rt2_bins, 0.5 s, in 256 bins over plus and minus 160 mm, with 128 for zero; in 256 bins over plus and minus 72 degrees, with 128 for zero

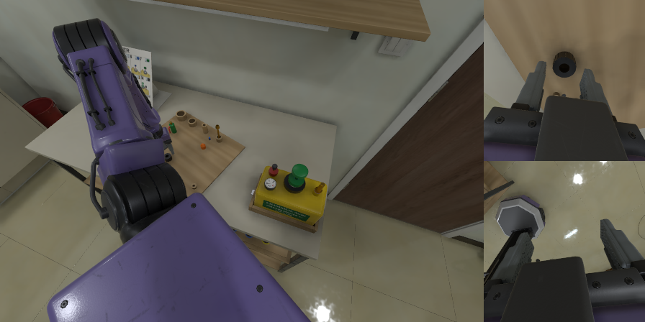R 416 -569 465, 0 0 -100, 0 -100 0, 94. L 190 657 54, 0 0 -100, 96 -28 0, 49. Base. Head 48 56. Camera 98 53 748, 37 42 -83, 74 -67 0

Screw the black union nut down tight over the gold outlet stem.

0 128 128 128 128 128 128 0 129 129 113 128 128 128 123 128 128 128 128 128
